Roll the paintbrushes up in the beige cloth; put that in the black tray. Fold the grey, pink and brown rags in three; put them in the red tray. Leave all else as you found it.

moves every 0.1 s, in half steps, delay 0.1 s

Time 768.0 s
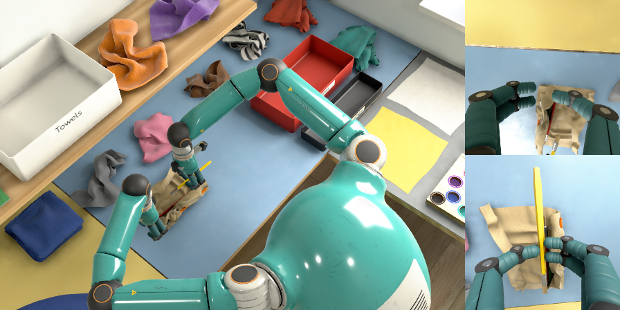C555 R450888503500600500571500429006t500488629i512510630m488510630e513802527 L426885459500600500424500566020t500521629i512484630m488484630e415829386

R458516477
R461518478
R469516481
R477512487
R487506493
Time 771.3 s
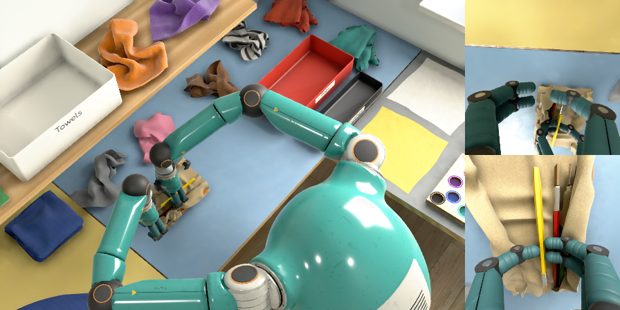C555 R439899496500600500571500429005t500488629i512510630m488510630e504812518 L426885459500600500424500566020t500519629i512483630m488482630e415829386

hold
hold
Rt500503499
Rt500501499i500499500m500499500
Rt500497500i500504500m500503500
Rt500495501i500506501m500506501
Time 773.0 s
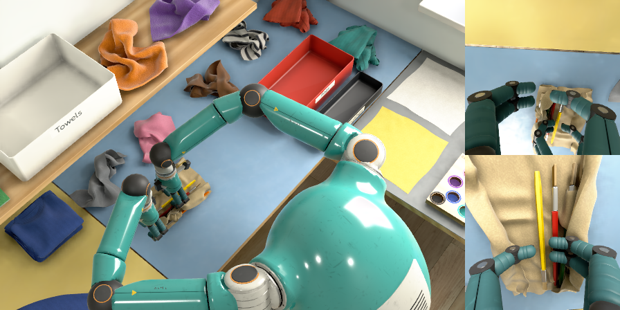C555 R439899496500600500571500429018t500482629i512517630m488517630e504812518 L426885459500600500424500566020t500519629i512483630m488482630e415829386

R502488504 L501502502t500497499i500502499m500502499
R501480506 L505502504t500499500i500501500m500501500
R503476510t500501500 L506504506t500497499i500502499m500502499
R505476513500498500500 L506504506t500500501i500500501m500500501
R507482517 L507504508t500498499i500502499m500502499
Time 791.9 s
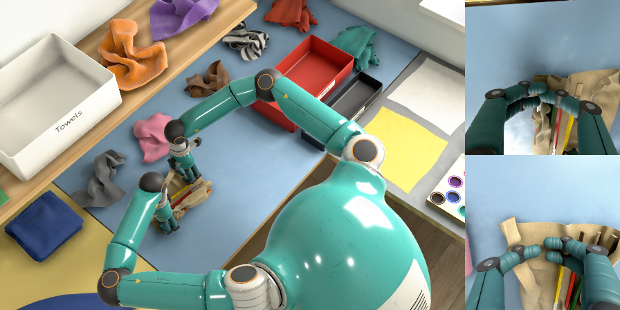C555 R448900517500600500576500435004t500489630i512510631m488511631e514812532 L433899470500600500432500573000t500504629i512498631m488491630e417839398

Rm500499500
hold
hold
hold
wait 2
L499498498
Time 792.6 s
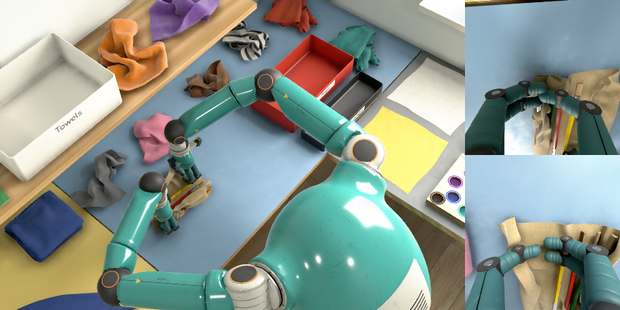C555 R448900517500600500576500435004t500489630i512510631m488510630e514812532 L433899470500600500432500573000t500504629i512498631m488491630e417839398

hold
L496496497
Rm500501500 L495496496500498500500
L495496496
L494498494
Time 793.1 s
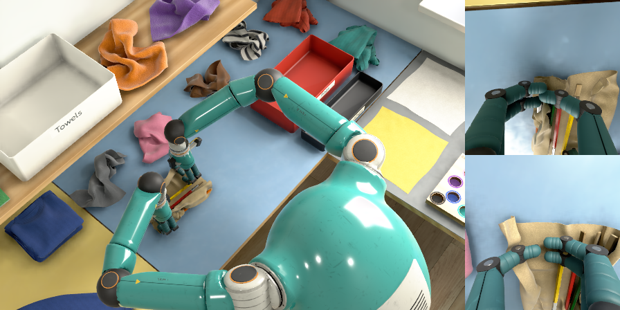C555 R448900517500600500576500435004t500489630i512510631m488510630e514812532 L433899470500600500431500573000t500504629i512498631m488492630e417839397

L493498495
Ri500501500 L493500495
L493500495
Rm500501501 L494500494
L494500494
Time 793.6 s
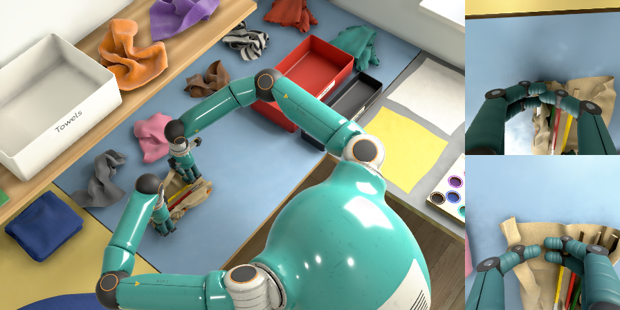C555 R448900517500600500576500435004t500489630i512510631m488510630e514812532 L431898468500600500431500573000t500504629i512498631m488492630e417838395

L494500494
L493500495
L493500495
L494500494
L494498494t500499499i500500499m500499500
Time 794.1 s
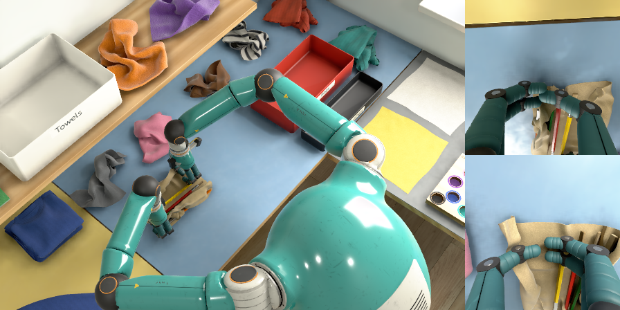C555 R448900517500600500576500435005t500489630i512511631m488511631e514812532 L429898467500600500431500573000t500504629i512498631m488492630e416838393

L494500494
L494500494
L493500495t500500499i500500499
Rm500500501 L493500495
Rm500499500 L494500494
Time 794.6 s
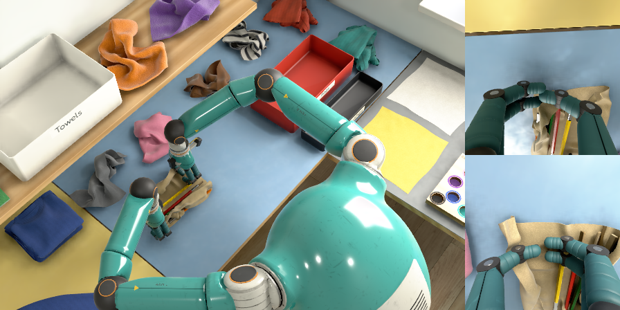C555 R448900517500600500576500435005t500489630i512511631m488511631e514812532 L428898465500600500431500573000t500504628i512496630m488491630e416837391

L494500494
L495500496
L496500497
hold
Rm500501500 L499500498t500499500i500502499
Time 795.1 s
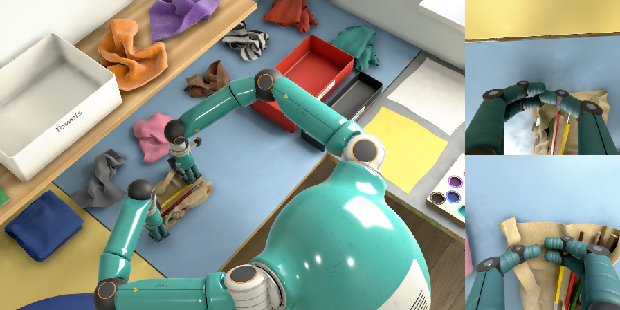C555 R448900517500600500576500435004t500489630i512511631m488510631e514812532 L426898464500600500431500573000t500504628i512496630m488491630e416837390

hold
hold
Li500501500
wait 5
L498494505
L496486509t500501500i500500499
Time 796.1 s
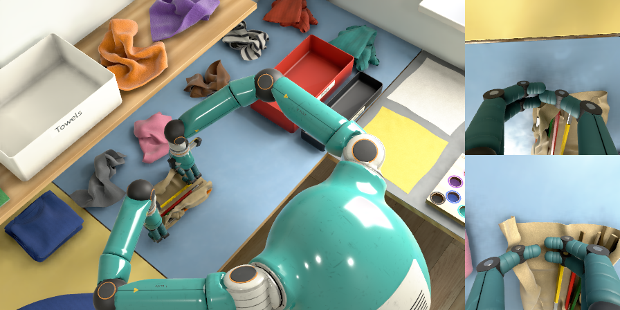C555 R448900517500600500576500435004t500489630i512511631m488510630e514812532 L426898464500600500431500573000t500504629i512496631m488491630e416837390

L493478515500498500500t500506501i500495500m500498501
L490474519t500507501i500494500m500499501
L488470520500498500500t500512502i500488501m500493501
L490472519500496500500t500505500i500495500m500498500
L493476515t500508500i500492500m500493500
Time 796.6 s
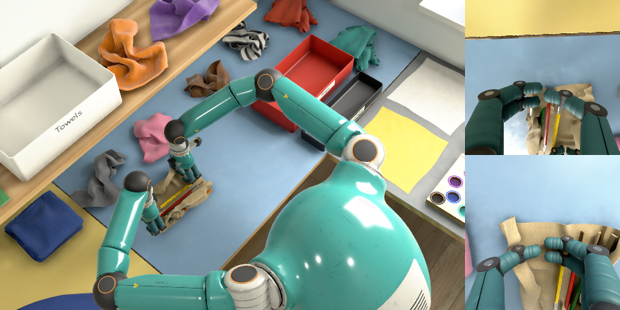C555 R448900517500600500576500435004t500489630i512511631m488510630e514812532 L424891468500600500430500572009t500514630i512488631m488487631e416834395

L495482512
L497490506m500496500
hold
hold
hold
Rm500501501
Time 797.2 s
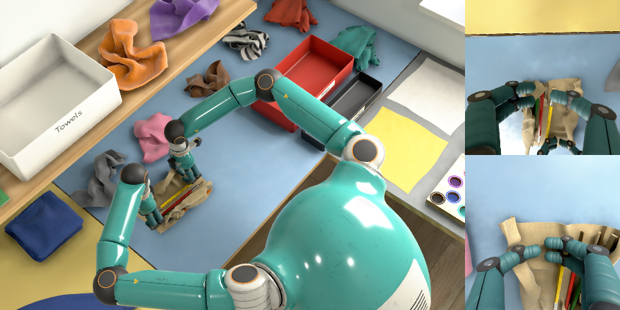C555 R448900517500600500576500435004t500489630i512511631m488510630e514812532 L423888470500600500429500571020t500520630i512482631m488482631e416833396

Lt500506506i500493506m500493506
Lt500521515i500476515m500476515
Lt500539517i500457517m500457517
Lt500544510i500453509m500453509
Lt500531502
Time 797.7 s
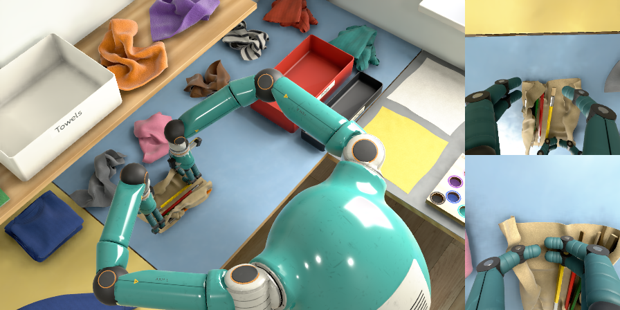C555 R448900517500600500576500435005t500489630i512511631m488511631e514812532 L423888470500600500429500571097t500556648i512442649m488442649e416833396

Lt500519497i500484497m500484497
hold
Rm500499500 Li500498499m500498499
L498500501
L498500505499500503500
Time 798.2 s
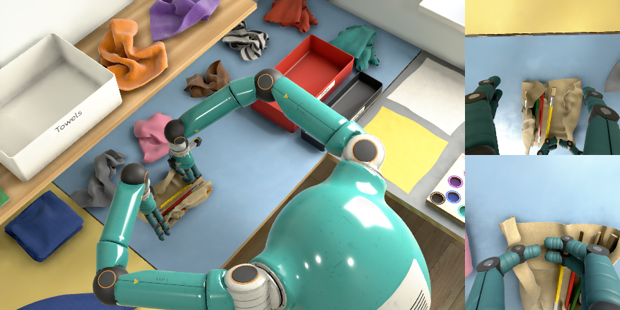C555 R448900517500600500576500435004t500489630i512511631m488510631e514812532 L423888471500600500429500571126t500575645i512426646m488426646e416833396

L500500512498500505500
Rm500501500 L500502516500500509500
L500502521500500512500
L498500522500500513500
L497500524500502513500
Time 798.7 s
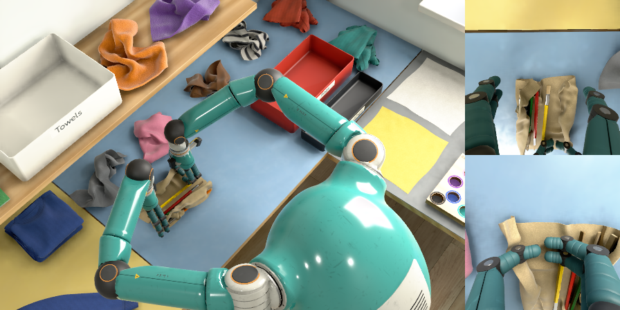C555 R448900517500600500576500435004t500489630i512511631m488510631e514812532 L422889475491600500430494571126t500575645i512426646m488426646e417833401

L499500523500502513500
L499500523500500513500
L496502523500500513500
L496502523500500513500
L498500517499500510500
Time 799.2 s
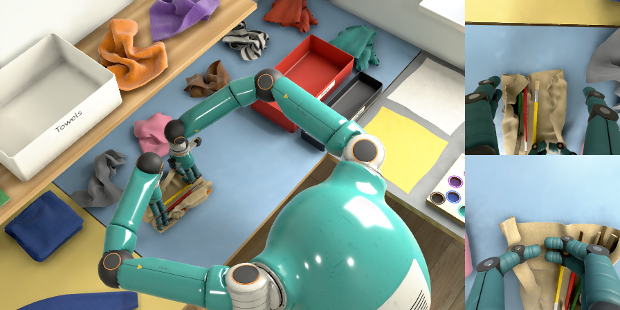C555 R448900517500600500576500435004t500489630i512511631m488510631e514812532 L421889481479598500432485571126t500575645i512426646m488426646e418833408

L500500512499500507500
L499500507
hold
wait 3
L502500499
L504500498
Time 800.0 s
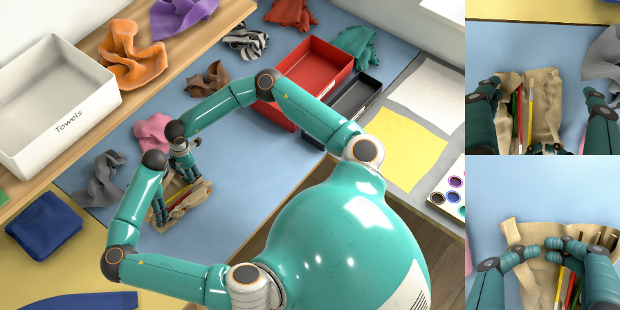C555 R448900517500600500576500435004t500489630i512511631m488510631e514812532 L421889483476597500432483571126t500575645i512426646m488426646e419833410

L507502496
L509502495
L509500495
L509500495
L507502496500502500500
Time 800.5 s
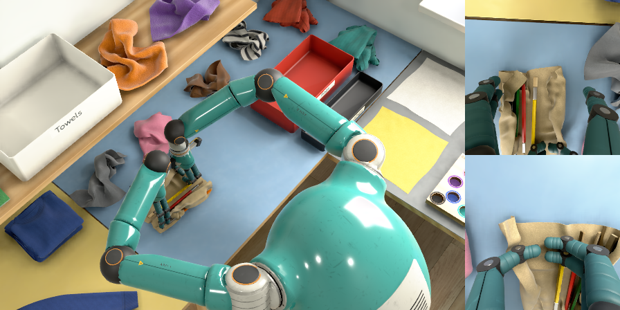C555 R448900517500600500576500435004t500489630i512511631m488510631e514812532 L423889482476597500432483571126t500575645i512426646m488426646e419833409

L505504497
L504506498
Rm500500501 L502508499
L498510501
L496508502
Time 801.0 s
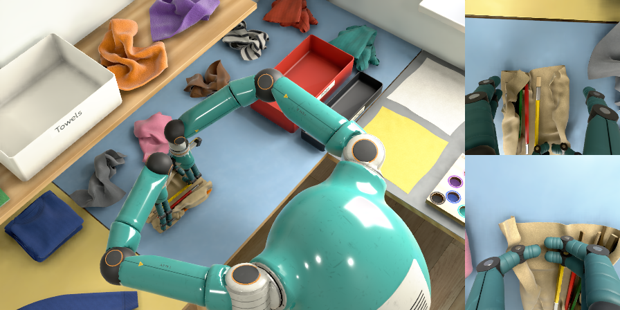C555 R448900517500600500576500435004t500489630i512511631m488510631e514812532 L424891481476597500433483572126t500575645i512426646m488426646e419834409

L495506503
L496504505
Rm500499500 L494502506
L492500507
Rm500500499 L494500506
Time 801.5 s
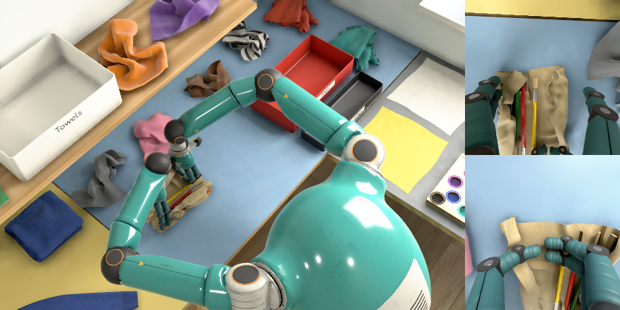C555 R448900517500600500576500435004t500489630i512511631m488510631e514812532 L422892482476597500433483572126t500575645i512426646m488426646e419834410

L496500505
hold
hold
hold
hold
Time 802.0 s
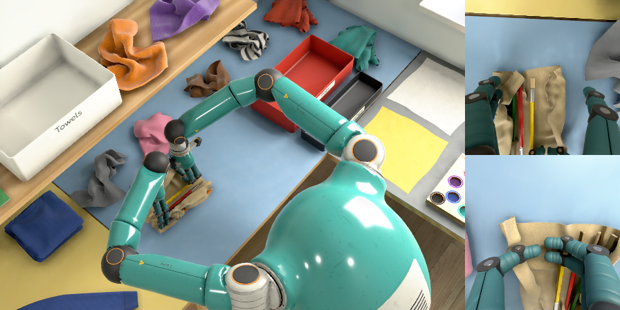C555 R448900517500600500576500435004t500489630i512511631m488510630e514812532 L422892483476597500433483572126t500575645i512426646m488426646e419834410

hold
Rm500501501 L500502500
L500504500
L500506500
hold
L500504500
L500506500501498502500
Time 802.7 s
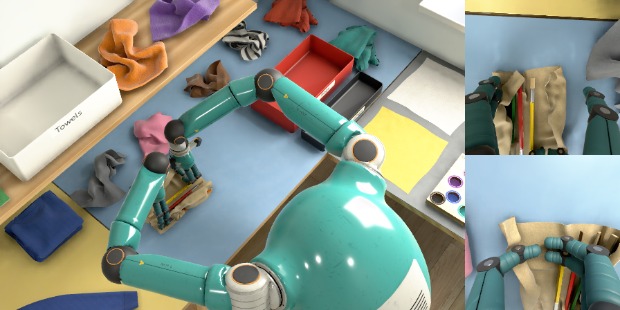C555 R448900517500600500576500435004t500489630i512511631m488510631e514812532 L422892483476597500433483572126t500575645i512426646m488426646e419835410

L500506500
R500500500 L500500500500500500500m500501501
hold
hold
Lm500503501
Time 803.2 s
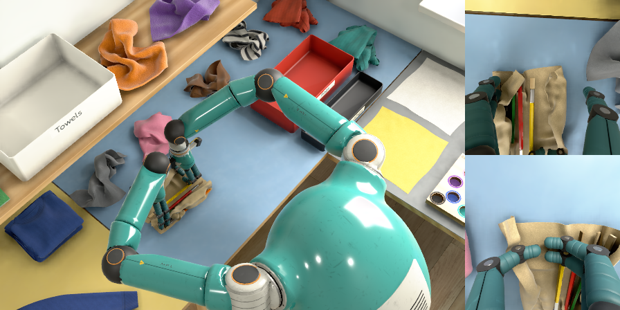C555 R448900517500600500576500435004t500489630i512511631m488510631e514812532 L422892483476597500432483572126t500575645i512426646m488424646e419835410

hold
Lm500503501
hold
hold
hold
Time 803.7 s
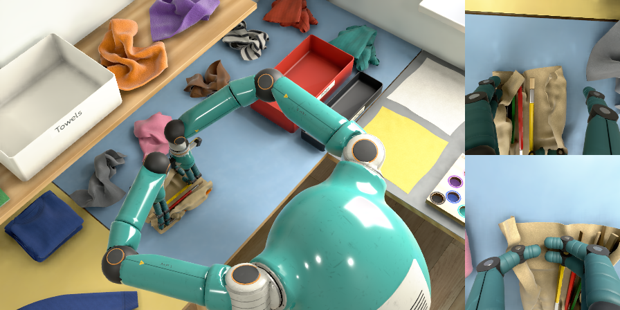C555 R448900517500600500576500435005t500489630i512511631m488510631e514812532 L422892483476597500432483572126t500575645i512426646m488426647e419835410

L496500497
L494500494
Rm500499500 L492502493
L492500493
L492500493
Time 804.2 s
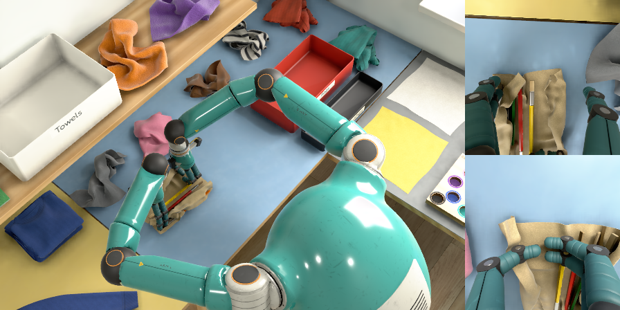C555 R448900517500600500576500435004t500489630i512511631m488510631e514812532 L420892481476597500432483572126t500575645i512426646m488427647e419835409

L493500492
L494500494
L493500495
Rm500501500 L493500495m500500501
L492500493m500499500
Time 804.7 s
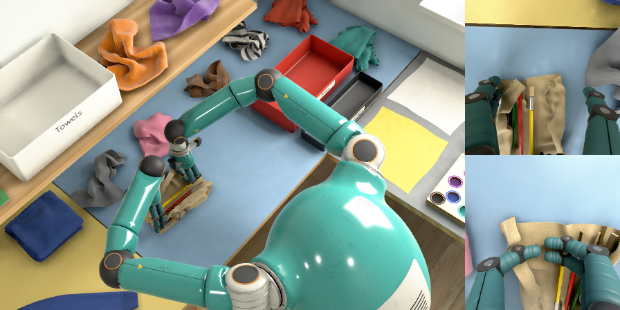C555 R448900517500600500576500435004t500489630i512511631m488510631e514812532 L419892480476597500432483572126t500575645i512426646m488427647e418834407

L493500492
L493500492
L493500495m500501500
L493500495
L493500495
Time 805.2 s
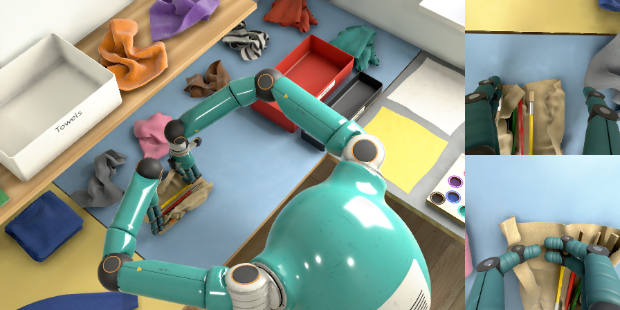C555 R448900517500600500576500435004t500489630i512511631m488510631e514812532 L417892478476597500432483572126t500575645i512426646m488427647e418834405

L494500494
L493500492
L493500495m500500499
L496500497m500499499
hold
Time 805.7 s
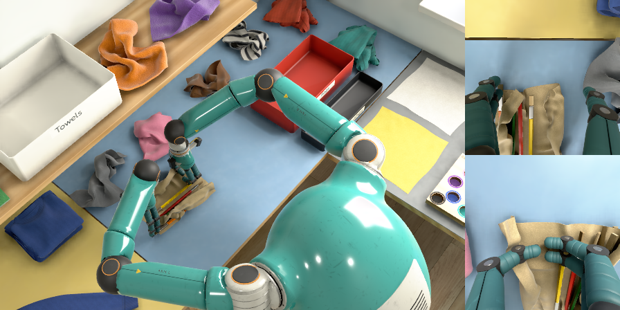C555 R448900517500600500576500435004t500489630i512511631m488510631e514812532 L415892477476597500432483572126t500575645i512426646m488427646e417834403

Lm500499500
hold
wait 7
L500502500
hold
L500504500
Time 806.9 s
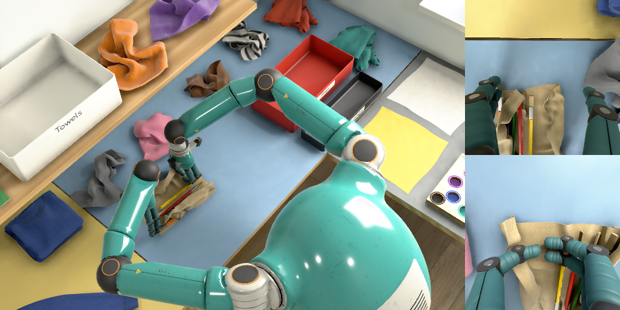C555 R448900517500600500576500435004t500489630i512511631m488510631e514812532 L415892477475597500432483572126t500575645i512426646m488426646e417834403

L500504500
L500506500
L499506498
L500500500
hold
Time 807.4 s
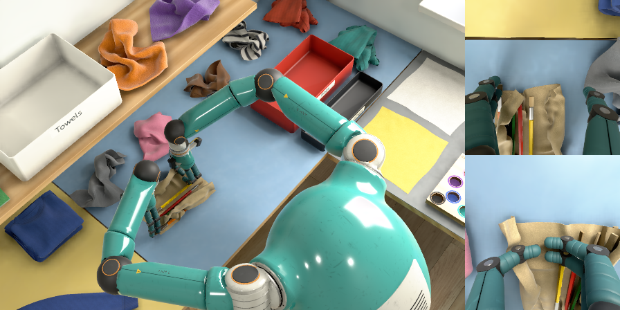C555 R448900517500600500576500435004t500489630i512511631m488510631e514812532 L416893477476597500432483572126t500575645i512426646m488426646e417834403

hold
hold
Lm500501501
hold
hold
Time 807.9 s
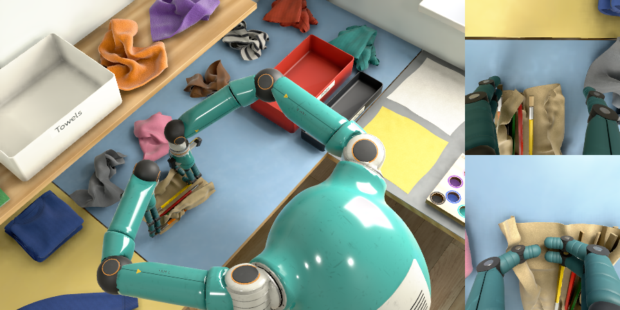C555 R448900517500600500576500435004t500489630i512511631m488510631e514812532 L416893477476597500432483572126t500575645i512426646m488426647e417834403

hold
L496502497503500501500
L494502494
L493502492m500501500
L493502495
L493502495
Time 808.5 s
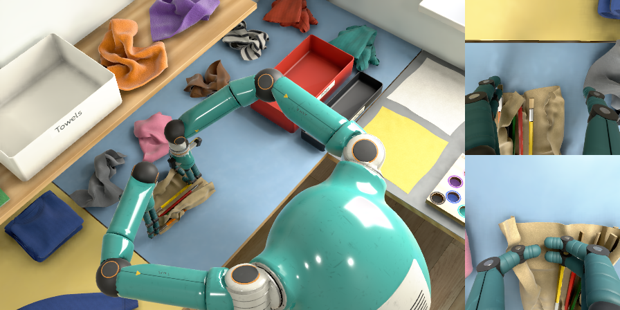C555 R448900517500600500576500435004t500489630i512511631m488510631e514812532 L414892476476597501432483571126t500575645i512426646m488426647e417834402

L492502493
Rm500499500 L493502492
L493502492
L493502492
L493500495
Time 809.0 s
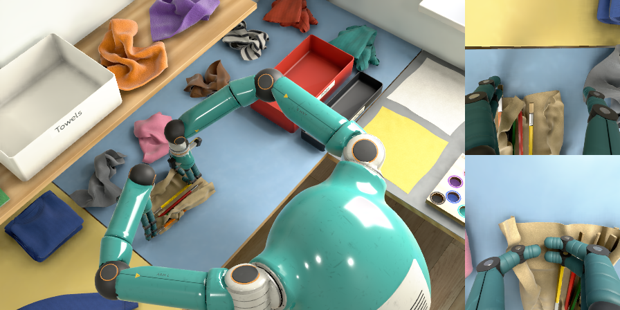C555 R448900517500600500576500435004t500489630i512511631m488510631e514812532 L413893474476597501432482571126t500575645i512426646m488426647e417834399

L493500495
Rm500501500 L492502493
L493502492
L493500492
L493502495m500499500
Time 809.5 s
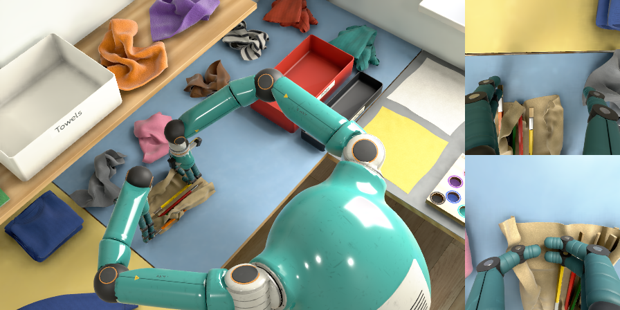C555 R448900517500600500576500435004t500489630i512511631m488510630e514812532 L411892472476597501432482571126t500575645i512426646m488426647e416833397

L493502495
L492500493
L493500492m500501500
L493502492
L493502495
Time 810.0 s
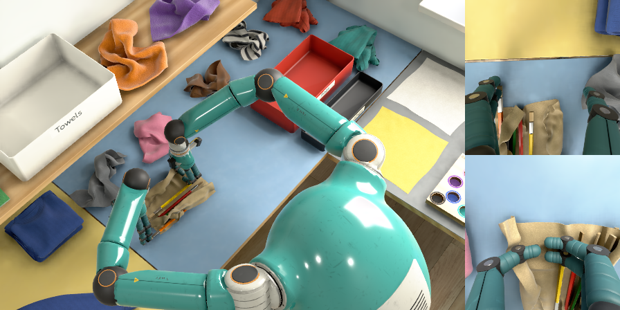C555 R448900517500600500576500435004t500489630i512511631m488510630e514812532 L409892470476597501432482571126t500575645i512426646m488426646e416833396

L493500495m500501500
L493500495
L494500494
L493500492
L492500493
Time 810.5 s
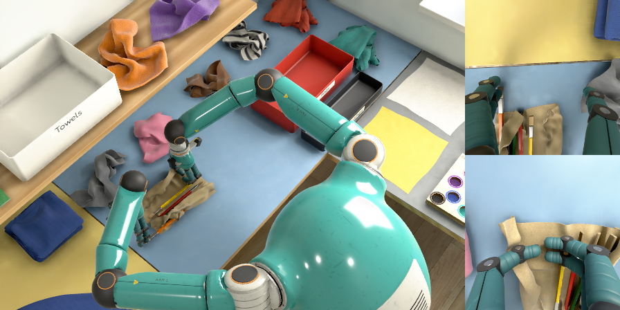C555 R448900517500600500576500435004t500489630i512511631m488510630e514812532 L407892469476597501432482571126t500575645i512426646m488426646e416833394

L492500493
L493500495m500500501
L494500494
L494502494
L492502493
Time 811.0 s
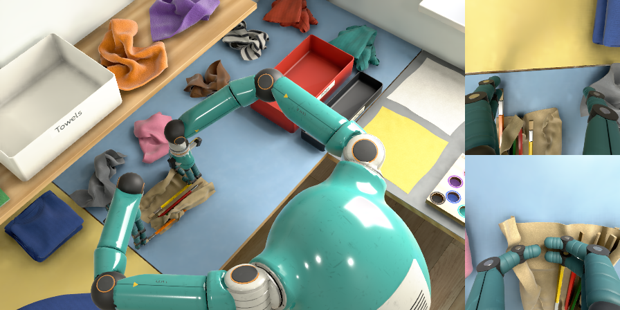C555 R448900517500600500576500435004t500489630i512511631m488510630e514812532 L405892467476597501432482571126t500575645i512426646m488426647e416832392

L492500493m500501500
L492500493
L495500496
hold
L500500500
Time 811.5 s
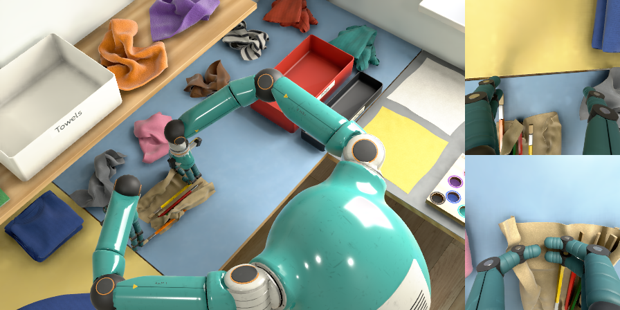C555 R448900517500600500576500435004t500489630i512511631m488510630e514812532 L404892466476597501432482571126t500575645i512426646m488427647e416832391

hold
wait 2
L502494499
L504488495
L508482493
L514480492499500498500
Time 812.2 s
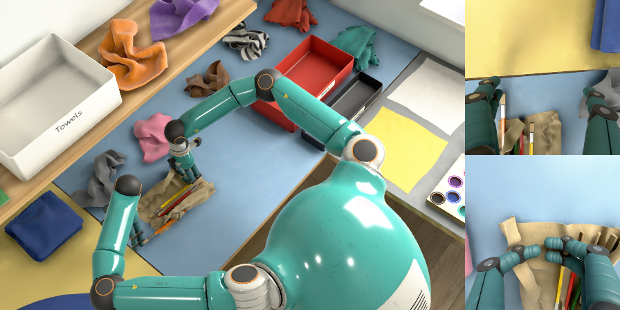C555 R448900517500600500576500435004t500489630i512511631m488510630e514812532 L405890465475597501432482571126t500575645i512426646m488427647e415831390

L519484492497500495500
L519490494498502492500
L524496494499502489500
L527500495500500488500m500499500
L528500494500500488500
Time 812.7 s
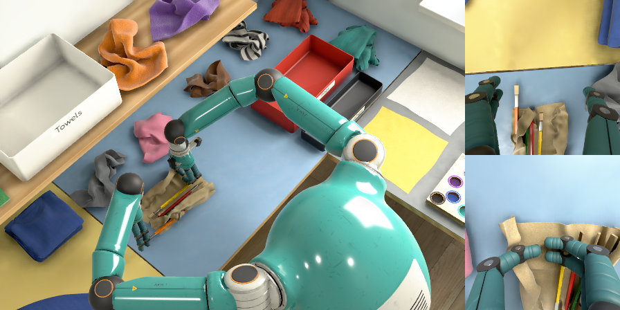C555 R448900517500600500576500435004t500489630i512511631m488510630e514812532 L411888463483598500432488572126t500575645i512426646m488426647e415830388

L528502494500502487500
L528502494500502487500
L528502494500500487500
L528502494500500487500
L527502495499502489500
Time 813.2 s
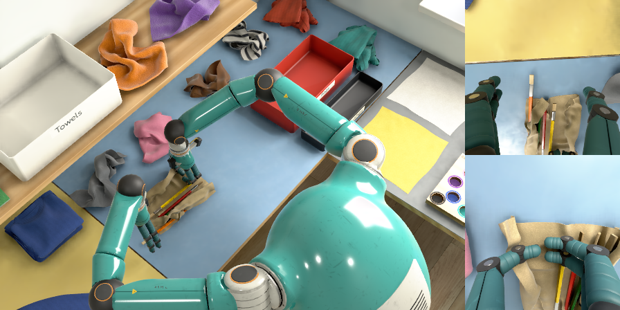C555 R448900517500600500576500435004t500489630i512511631m488510630e514812532 L420888461496600500431497573126t500575645i512426646m488426647e415831387

L521502497500502491500
L517502498501500493500
L508500498500500496500
L502500499
Rm500500501
